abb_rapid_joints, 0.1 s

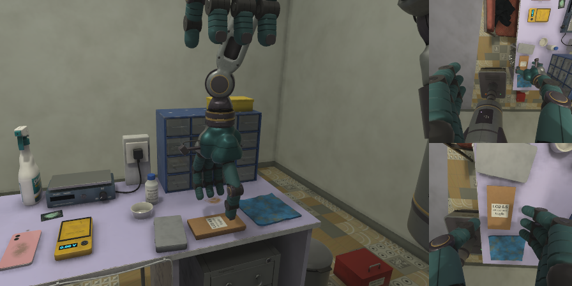R joints 1 55 -28 103 10 21 60, 611 -383 845, -3 1 -100, 6 -100 -1, 110, tips 0 -71 232, 37 67 234, 0 68 234, -37 68 234. L joints -38 51 -15 64 -6 75 120, 738 -148 1300, 0 0 -100, 0 -100 0, 202, tips 0 120 232, 37 -117 234, 0 -117 234, -37 -117 234. Torso joints 241. Camera 925 339 1257, -36 -89 -29, -93 37 3
T_ROB_R: MoveAbsJ [1.0,55.5,-28.2,102.8,10.3,20.7,60.3], vmax, fine, tool0;
T_ROB_R: g_MoveTo 110.3;
T_ROB_R: Set_thumb [0.0,-70.9,232.0];
T_ROB_R: Set_index [36.8,67.4,234.3];
T_ROB_R: Set_middle [0.0,67.7,234.4];
T_ROB_R: Set_ring [-36.8,67.8,234.4];
T_ROB_L: MoveAbsJ [-38.4,50.6,-15.2,64.3,-6.3,75.4,119.7], vmax, fine, tool0;
T_ROB_L: g_MoveTo 201.7;
T_ROB_L: Set_thumb [0.0,119.6,231.8];
T_ROB_L: Set_index [36.8,-116.9,234.5];
T_ROB_L: Set_middle [0.0,-116.9,234.5];
T_ROB_L: Set_ring [-36.8,-116.9,234.5];
Set_torso [241.2];

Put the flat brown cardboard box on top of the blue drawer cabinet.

T_ROB_R: MoveAbsJ [2.3,59.0,-26.9,101.8,12.6,16.7,61.8], vmax, fine, tool0;
T_ROB_R: g_MoveTo 110.7;
T_ROB_R: Set_thumb [0.0,-70.3,232.0];
T_ROB_R: Set_index [36.9,67.9,234.3];
T_ROB_R: Set_middle [0.0,68.2,234.4];
T_ROB_R: Set_ring [-36.9,68.2,234.4];
T_ROB_L: MoveAbsJ [-38.4,50.7,-15.2,64.1,-6.3,75.6,119.7], vmax, fine, tool0;
